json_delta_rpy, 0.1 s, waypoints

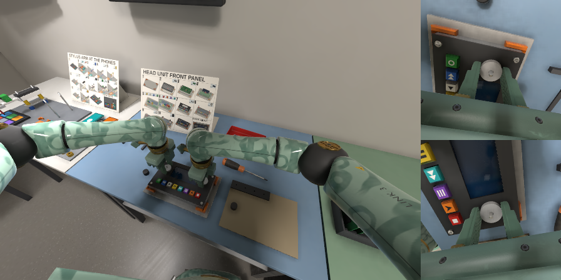R 422 64 54, 0 0 -100, 96 -27 0, 32. L 464 218 55, 0 0 -100, 96 -28 0, 32. Base. Camera 140 8 573, 69 7 -72, 10 -100 0

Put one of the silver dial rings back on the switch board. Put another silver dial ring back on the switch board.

{"right": {"position": {"x": -0.1, "y": 0.1, "z": -3.0}, "rotation": {"roll": 0.0, "pitch": 0.6, "yaw": 0.0}, "grip": 0.45}, "left": {"position": {"x": 0.4, "y": 0.1, "z": -3.1}, "rotation": {"roll": 0.3, "pitch": -0.2, "yaw": -0.1}, "grip": 0.45}, "base": {"forward": 0.3, "left": 0.0, "turn_left": 0.0}}
